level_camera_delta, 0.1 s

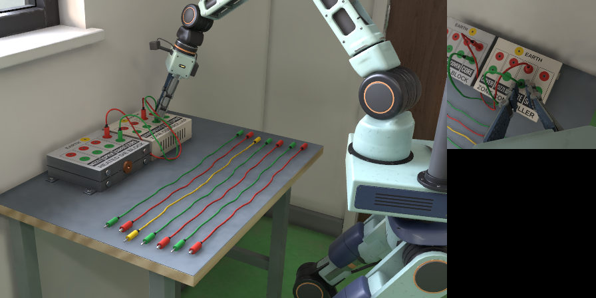R -162 546 1500, -36 93 -7, -19 0 98, 19. Base. Camera 640, 1 40 92, 100 -3 0

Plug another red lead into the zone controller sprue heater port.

R504486501500500500500
